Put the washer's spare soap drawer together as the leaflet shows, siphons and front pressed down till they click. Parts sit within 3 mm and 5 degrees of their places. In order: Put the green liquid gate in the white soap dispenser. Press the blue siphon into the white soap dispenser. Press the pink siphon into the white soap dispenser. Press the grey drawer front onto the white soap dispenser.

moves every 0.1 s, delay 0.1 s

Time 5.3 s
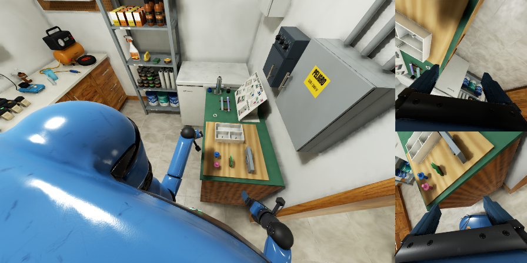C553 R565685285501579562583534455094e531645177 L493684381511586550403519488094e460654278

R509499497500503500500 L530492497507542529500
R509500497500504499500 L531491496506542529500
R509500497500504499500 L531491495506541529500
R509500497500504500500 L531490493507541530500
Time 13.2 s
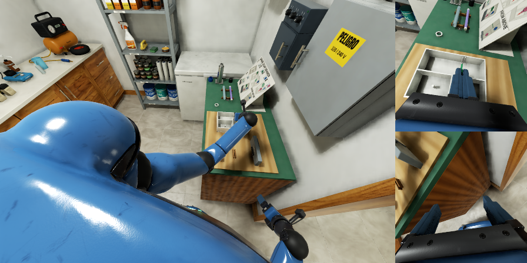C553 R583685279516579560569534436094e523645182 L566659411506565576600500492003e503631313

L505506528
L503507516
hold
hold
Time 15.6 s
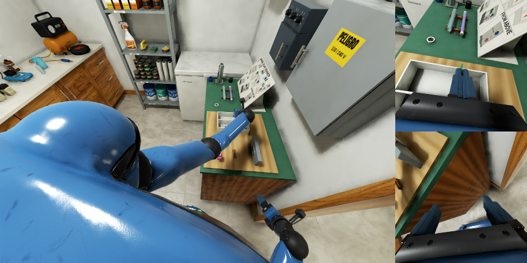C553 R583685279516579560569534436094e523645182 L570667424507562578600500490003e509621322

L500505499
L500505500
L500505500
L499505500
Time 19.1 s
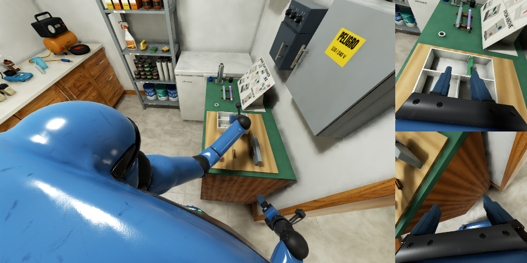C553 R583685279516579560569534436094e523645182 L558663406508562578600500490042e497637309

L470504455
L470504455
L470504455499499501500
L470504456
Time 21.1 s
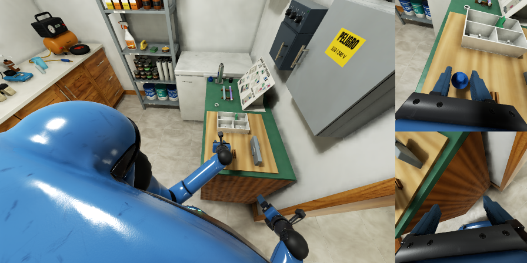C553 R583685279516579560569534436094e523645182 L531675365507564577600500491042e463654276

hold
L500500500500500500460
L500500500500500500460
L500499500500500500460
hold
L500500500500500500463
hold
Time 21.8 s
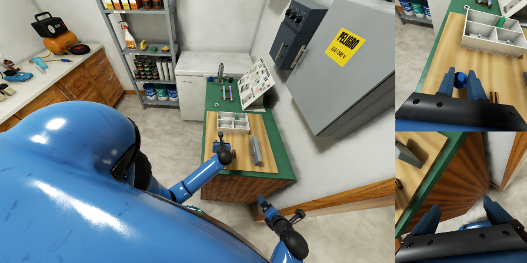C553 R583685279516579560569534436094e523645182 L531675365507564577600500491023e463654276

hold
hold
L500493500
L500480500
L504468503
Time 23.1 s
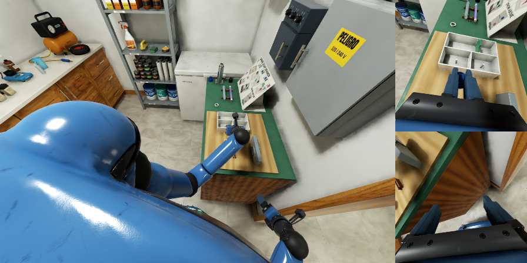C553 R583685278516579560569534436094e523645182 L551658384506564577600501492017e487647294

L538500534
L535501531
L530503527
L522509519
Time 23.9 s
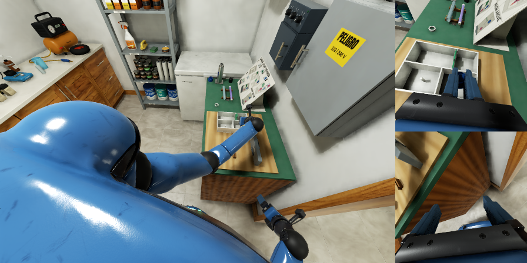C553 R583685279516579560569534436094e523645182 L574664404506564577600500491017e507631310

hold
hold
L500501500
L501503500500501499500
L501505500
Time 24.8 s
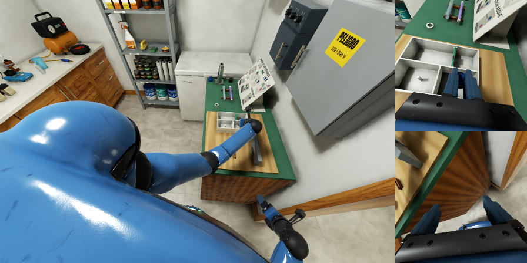C553 R583685279516579560569534436094e523645182 L574667404508564577600499490017e506631310

L500506500
L500505500
L500505500
L500505500
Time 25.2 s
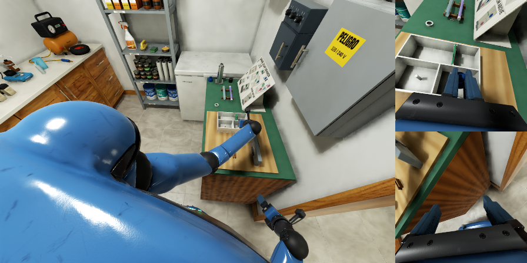C553 R583685279516579560569534436094e523645182 L574670404508564577600499490017e506631310

L500505500
L500505499
L500505499
L500506500
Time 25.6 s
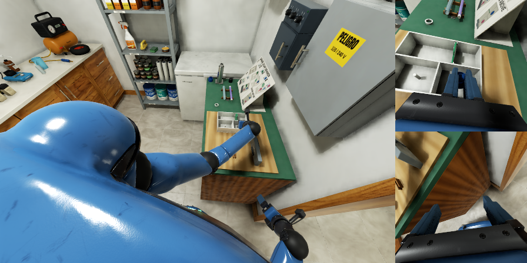C553 R583685279516579560569534436094e523645182 L574672404508564577600499490017e506631310

L500505500
L500505500
L500506500
L500508500
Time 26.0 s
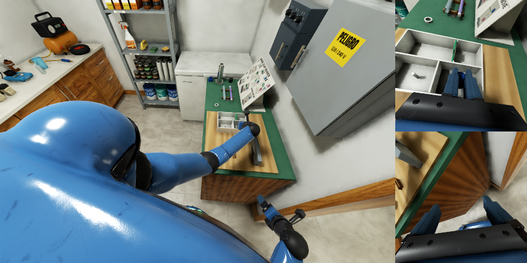C553 R583685279516579560569534436094e523645182 L574674404508564577600499490016e507631310

L500511500
L500513500
L499515500
L499518500
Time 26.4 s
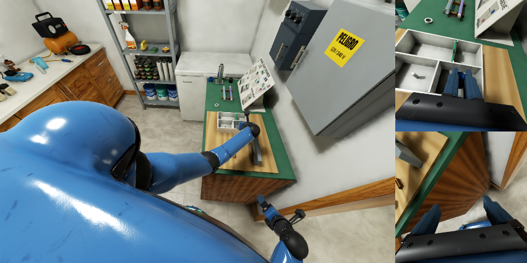C553 R583685279516579560569534437094e523645183 L575674405508562578600500490016e508630311

L499519500
L500502501498500500500
hold
hold
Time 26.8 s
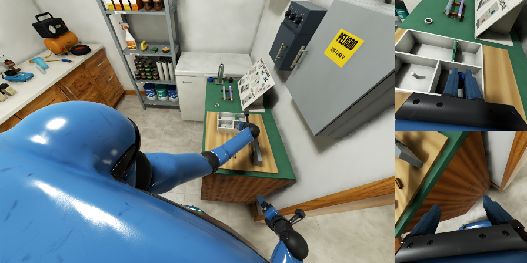C553 R583685279516579560569534437094e523645183 L575674404508562578600499490017e507631311

hold
hold
hold
hold
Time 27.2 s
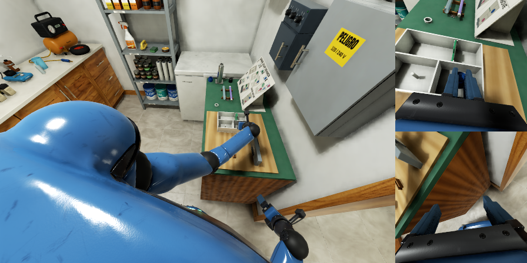C553 R583685279516579560569534436094e523645182 L574674404508563577600499490017e507631310

hold
L499502499499500500526
hold
hold
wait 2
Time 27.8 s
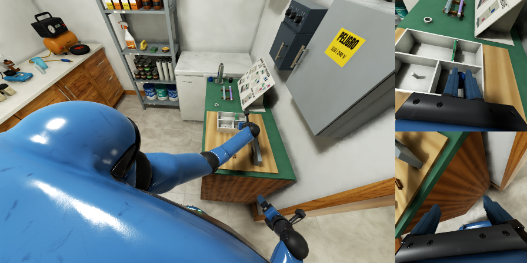C553 R583685279516579560569534436094e523645182 L574674404508563577600499490017e507631310

L500500500
hold
R500500500
L500492500
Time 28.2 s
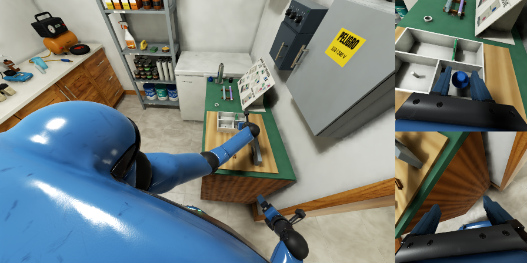C553 R583685279516579560569534436094e523645182 L574675404508564577600499490043e507631310

L500480500
L498473497
L494473492
L487480483500500501500
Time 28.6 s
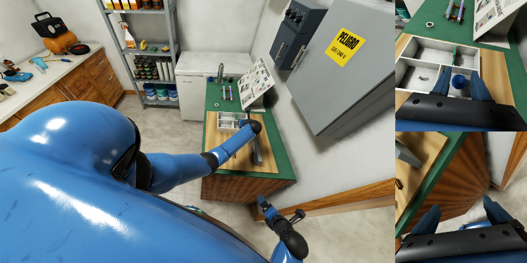C553 R583685279516579560569534436094e523645182 L573666403508564577600499490043e506632309

L479491473499500501500
L473498466
L470501462
L470502461499500500500
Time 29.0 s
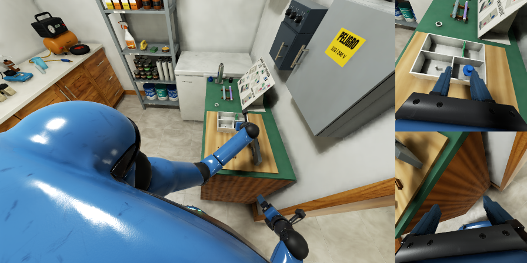C553 R583685279516579560569534436094e523645182 L564662390508565576599500490043e497640301

L470503460
L469503461
L469503461499499501500
L469503461
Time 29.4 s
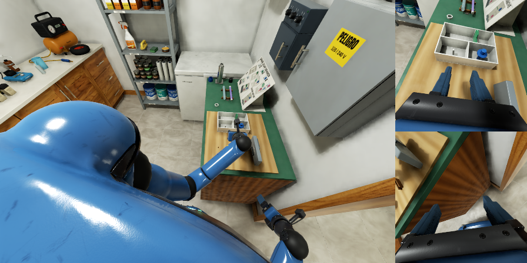C553 R583685279516579560569534436094e523645182 L550663373508565575599499489043e483649289

L470503461499500501500
L470503461
L470502461
L472502464
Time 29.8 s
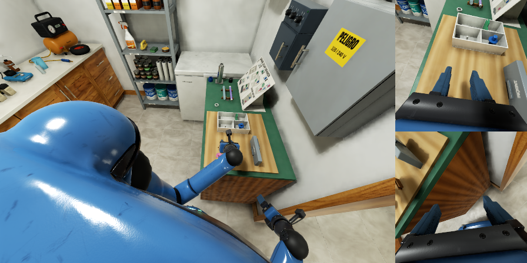C553 R583685279516579560569534436094e523645182 L537664356508566574599500489043e468653278

L478502471499499501500
L485502482
L494501493
L499501499500500500500
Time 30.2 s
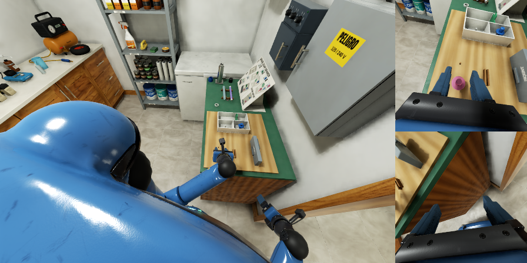C553 R583685279516579560569534436094e523645182 L529664345507567574599501490043e457654272

hold
hold
L500511500
L501521501
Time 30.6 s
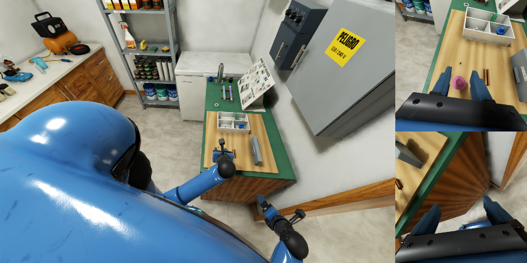C553 R583685279516579560569534436094e523645182 L529665345507567574599500490043e456654272

L502525501
L502523501501500499500
L501514500
L500504500500500500500
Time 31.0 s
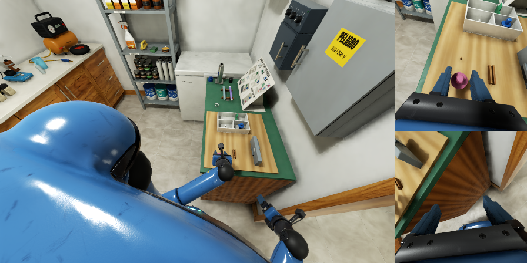C553 R583685279516579560569534436094e523645182 L529675345507566575600500490043e454653271

L500500500
hold
L500500500500500500460
L500500500500500500460
L500500500500500500460
hold
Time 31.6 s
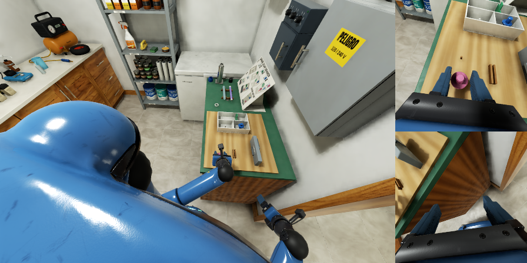C553 R583685279516579560569534436094e523645182 L530676345507566575600500490043e453653271

L500499500500500500461
hold
hold
hold
L500498500
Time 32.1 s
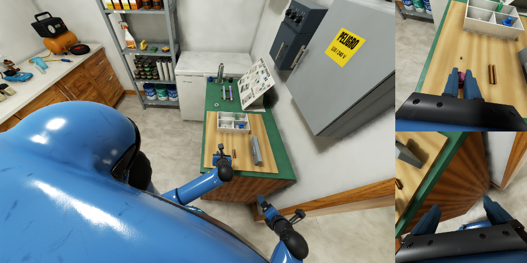C553 R583685279516579560569534436094e523645182 L530676346507566575600500490017e453653271

L500488500
L500475501
L502467507
L504465515
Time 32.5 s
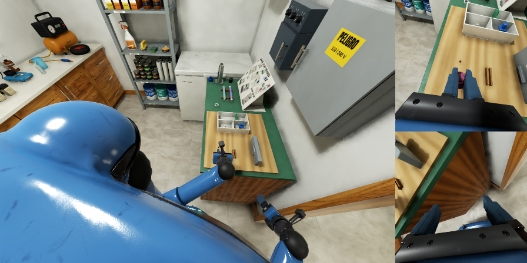C553 R583685279516579560569534436094e523645182 L530668346508566574599500490017e455654271

L508473527
L511485537
L512493544
L513498546
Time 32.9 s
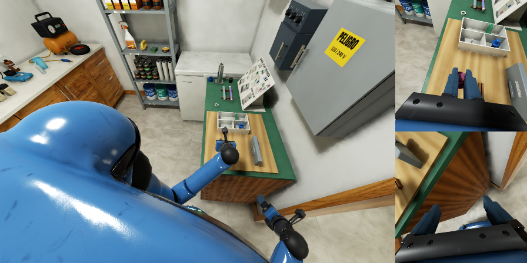C553 R583685279516579560569534436094e523645182 L534659359507567574600500490017e466653277

L513500546
L513500546
L513500546
L513500546
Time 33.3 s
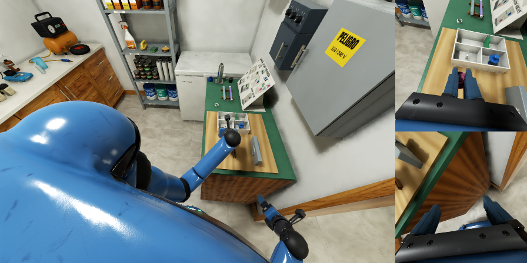C553 R583685279516579560569534436094e523645182 L539658380507566574600501490017e477651288

L513501546
L513501545
L511503538
L509506529
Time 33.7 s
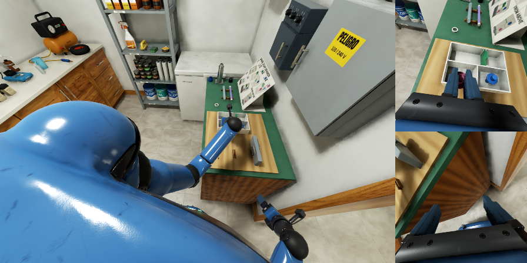C553 R583685279516579560569534436094e523645182 L545659400507566574600501490017e486645301

L505513517
L503518507
L501514501
hold
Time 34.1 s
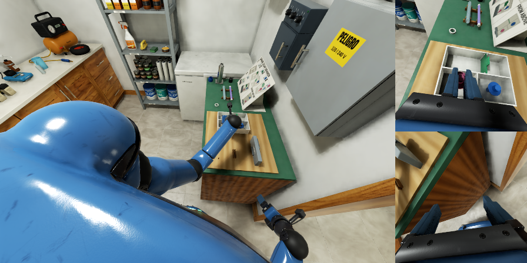C553 R583685279516579560569534436094e523645182 L547665407507566574600500490016e489642306

hold
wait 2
L501502500
L501503500500499500500
L501504500
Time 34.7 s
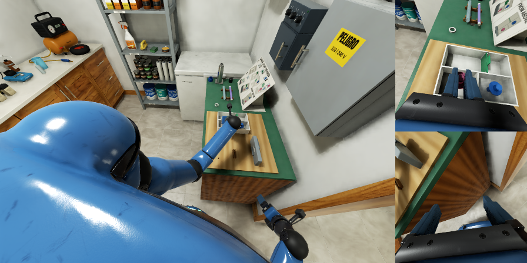C553 R583685279516579560569534436094e523645182 L547666407507566574600500490016e489642306

L501505500
L500505499
L500505499
L500506500
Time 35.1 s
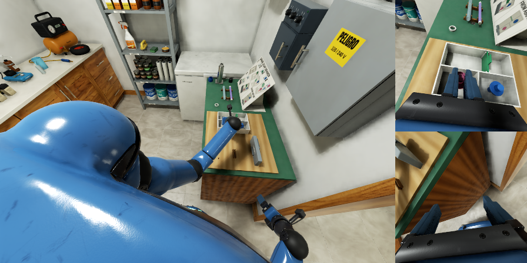C553 R583685279516579560569534436094e523645182 L547668407507566575600500491016e489642305

L500506500
L500505500
L500505500
L500505500
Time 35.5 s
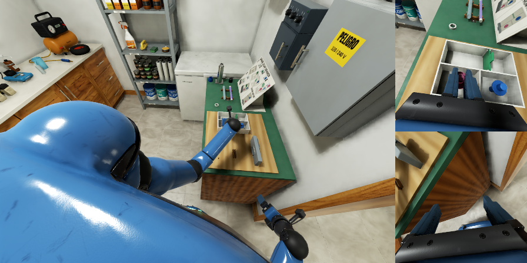C553 R583685279516579560569534436094e523645182 L548670407507566575600500491016e489642305

L499505499
L500505499
L500506500
L500505500
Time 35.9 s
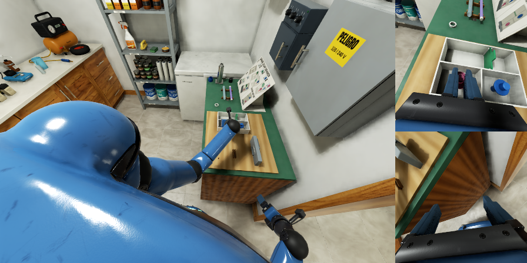C553 R583685279516579560569534436094e523645182 L547673406507566575600500491016e489642305

L500505500
L500505500
L500506500
L500508500
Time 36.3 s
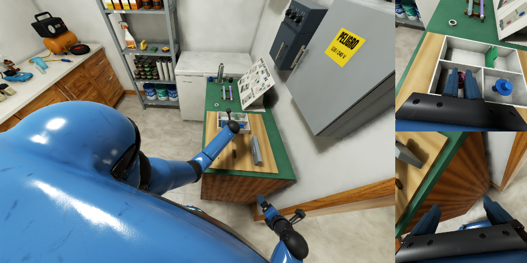C553 R583685279516579560569534436094e523645182 L548675407507566575600500491016e489642305

L500511500
L500513500
L499515500
L500517500
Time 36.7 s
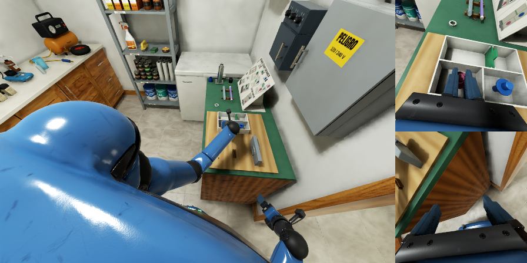C553 R583685279516579560569534437094e523645183 L548675407507565576600500491017e489643306

L501502501499500500500
L500502501498500500500
hold
hold
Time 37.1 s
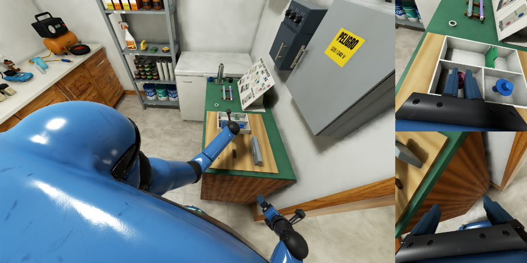C553 R583685279516579560569534436094e523645182 L548675407507565576600500491016e489643305

hold
L500502500
L500502499498500500532
hold
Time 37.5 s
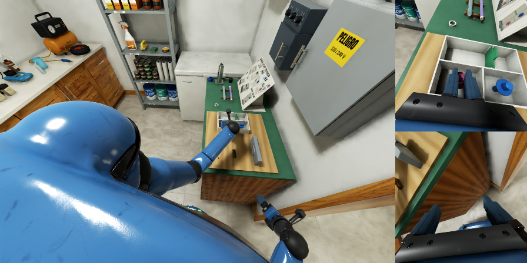C553 R583685279516579560569534436094e523645182 L548675407507565576600500491016e489643305

hold
L499502499
hold
hold
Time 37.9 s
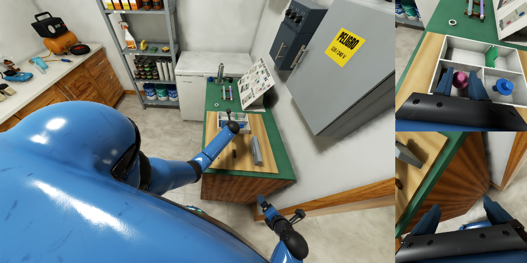C553 R583685279516579560569534436094e523645182 L548675407507566575600500491042e489643305

L500495501
L500483500
L502473498
L506470494
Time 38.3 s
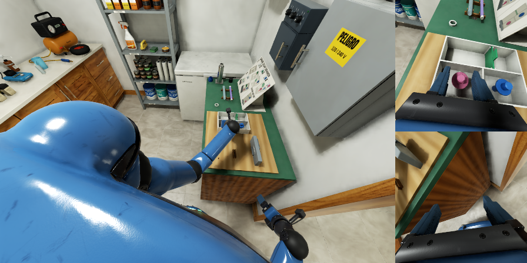C553 R583685278516579559569534436094e523645182 L547672406507566575600500491048e489642305

L511475486
L519486475
L526495466
L529498461
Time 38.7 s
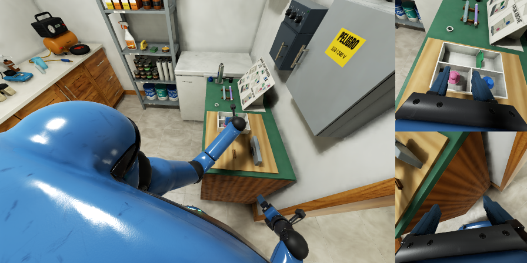C553 R583685279516579560569534436094e523645182 L553662400507566575600500491048e492642303

L530499460
L530500460
L531500460
L531499459501500500500
